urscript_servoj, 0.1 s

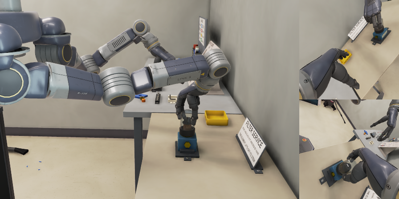R joints -33 80 48 27 -10 -105 -97, 546 110 120, -1 1 -100, -46 89 1, 51, tips 15 14 125, 23 81 126, 6 79 126, -9 41 57, -22 42 52. L joints 74 71 -54 90 80 -89 -18, 487 391 194, 0 0 -100, -91 42 0, 96, tips 15 12 123, 21 -106 124, 4 -106 125, -13 -107 122, -28 -104 102. Torso joints 576. Base. Camera 401 -905 491, 2 96 -28, 100 -2 -1
servoj([-0.5743, 1.3952, 0.8429, 0.4768, -0.1785, -1.8398, -1.6859]) # right
rq_move(118) # right
set_thumb([0.015, 0.014, 0.125]) # right
set_index([0.023, 0.081, 0.126]) # right
set_middle([0.006, 0.079, 0.126]) # right
set_ring([-0.009, 0.041, 0.057]) # right
set_little([-0.022, 0.042, 0.052]) # right
servoj([1.2844, 1.2466, -0.9450, 1.5723, 1.4007, -1.5490, -0.3097]) # left
rq_move(0) # left
set_thumb([0.015, 0.012, 0.123]) # left
set_index([0.021, -0.106, 0.124]) # left
set_middle([0.004, -0.106, 0.125]) # left
set_ring([-0.013, -0.107, 0.122]) # left
set_little([-0.028, -0.104, 0.102]) # left
set_torso([0.576])
set_base([0.000, 0.000, 0.0000])

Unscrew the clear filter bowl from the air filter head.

servoj([-0.5764, 1.3928, 0.8444, 0.4827, -0.1802, -1.8371, -1.6782]) # right
rq_move(103) # right
set_thumb([0.015, 0.011, 0.125]) # right
set_index([0.023, 0.083, 0.126]) # right
set_middle([0.006, 0.083, 0.126]) # right
set_ring([-0.010, 0.041, 0.060]) # right
set_little([-0.021, 0.041, 0.056]) # right
servoj([1.2834, 1.2469, -0.9453, 1.5704, 1.4005, -1.5488, -0.3105]) # left
